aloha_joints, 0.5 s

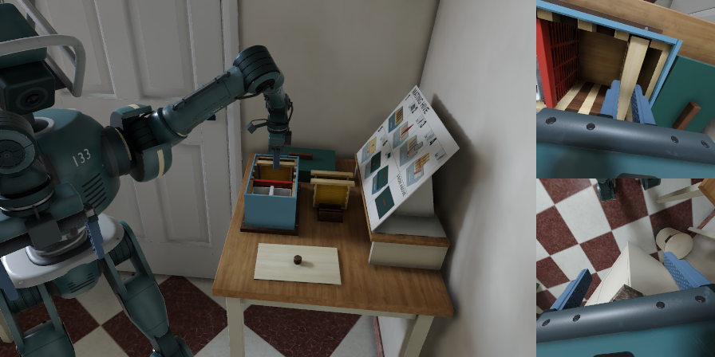R joints 124 27 -88 106 -56 98 -98, 347 -63 344, 0 0 -100, 0 100 0, 110. L joints 138 39 93 102 55 52 94, 64 644 125, 0 0 -100, -68 73 0, 19. Torso joints 364. Base. Camera 844 -97 762, -62 56 -54, 66 75 1
[2.402, 0.685, 1.617, 1.785, 0.967, 0.914, 1.649, 0.17, 2.158, 0.476, -1.530, 1.842, -0.980, 1.715, -1.718, 1.00, 0.364, 0.000, 0.000, 0.000]

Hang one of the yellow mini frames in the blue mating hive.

[2.398, 0.693, 1.627, 1.785, 0.972, 0.903, 1.646, 0.31, 2.158, 0.475, -1.530, 1.842, -0.979, 1.715, -1.718, 1.00, 0.364, 0.000, 0.000, 0.000]
